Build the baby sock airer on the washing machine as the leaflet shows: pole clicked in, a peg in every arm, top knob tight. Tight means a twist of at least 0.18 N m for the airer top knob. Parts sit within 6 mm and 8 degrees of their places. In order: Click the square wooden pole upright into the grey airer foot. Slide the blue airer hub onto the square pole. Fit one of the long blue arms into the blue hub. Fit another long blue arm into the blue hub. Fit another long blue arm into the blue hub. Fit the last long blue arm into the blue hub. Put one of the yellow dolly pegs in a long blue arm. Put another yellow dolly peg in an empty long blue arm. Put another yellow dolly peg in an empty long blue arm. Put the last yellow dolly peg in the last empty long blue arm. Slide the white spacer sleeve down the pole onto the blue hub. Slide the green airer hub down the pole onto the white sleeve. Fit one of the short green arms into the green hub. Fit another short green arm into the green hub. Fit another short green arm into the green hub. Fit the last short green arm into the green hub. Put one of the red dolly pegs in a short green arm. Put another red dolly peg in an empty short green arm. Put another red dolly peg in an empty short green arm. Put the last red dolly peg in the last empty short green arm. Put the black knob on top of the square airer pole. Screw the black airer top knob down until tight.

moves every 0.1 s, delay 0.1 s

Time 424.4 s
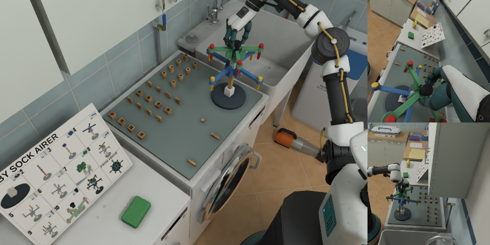C552 R551684492500600500414500450034t515521625i524570626m506571625r490540566l478539559e614650442

R502499498500502500500t500505500i500493500m500495500
R502499497500502500500t500500499i500499499m500495500
R502499498500503500500t501506498i499495498m500498499
R503499498500504500500t501513497i499492498m500496498r500501498l501500498
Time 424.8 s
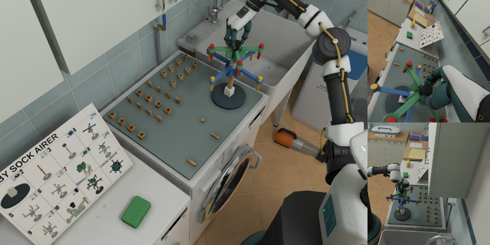C552 R551684492500600499412500452029t515523624i524567626m506567626r490540566l478539559e615650442

R503499498501506500500t502517496i499490498m500494497r500500497
R503499498500515500500t502513497i499491498m500494498l501500497
R503499498500524500500t502514497m500493498r500500497
R503499498500529500500t503515496i498490497m499492497r500500497l500500498
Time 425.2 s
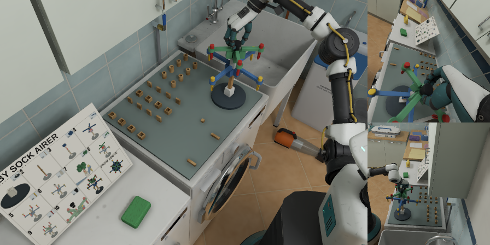C552 R552684492501600499406500466027t514526624i525566626m507568625r491540563l479539557e622651444

R502499499501531500500t504516496i497489497m499491497r500500497l500500498
R502499499501533500500r500500497l500501498
R501499498501534500500i498488497l500501498
R501498498500524500500r499501497l500501498
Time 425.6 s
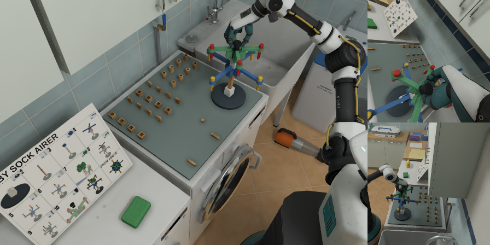C552 R552684492500600500400500508026t515527624i524567626m506568625r491540559l479540554e636668451

R501498498500512500500
hold
Rr500501499l500501499
hold
